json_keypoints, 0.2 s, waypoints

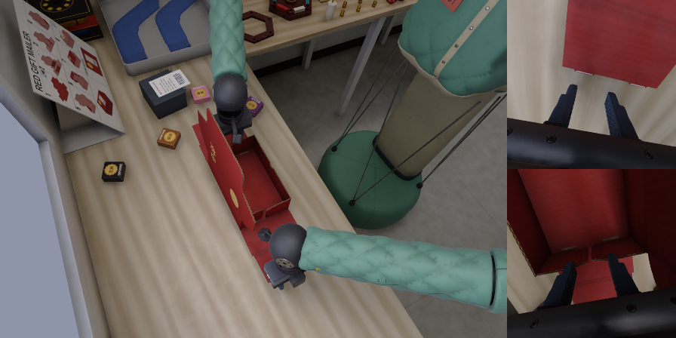R 784 -91 863, 1 0 -100, 100 -5 1, 44. L 829 322 813, -4 18 -98, -100 2 4, 40. Base. Camera 1031 411 1694, -28 -41 -87, -87 49 5
{"right": {"points": [782.2, -91.2, 983.2, 751.7, -89.1, 862.8, 815.7, -92.6, 863.6]}, "left": {"points": [833.6, 300.7, 931.4, 799.4, 322.4, 814.5, 859.2, 321.4, 812.2]}, "base": [0.0, 0.0, 0.000]}

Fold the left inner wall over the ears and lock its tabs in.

{"right": {"points": [782.0, -91.5, 968.8, 749.0, -89.4, 848.9, 814.4, -92.9, 848.7]}, "left": {"points": [831.6, 298.2, 914.6, 797.9, 320.7, 797.8, 857.7, 318.0, 795.4]}, "base": [0.0, -0.1, 0.000]}
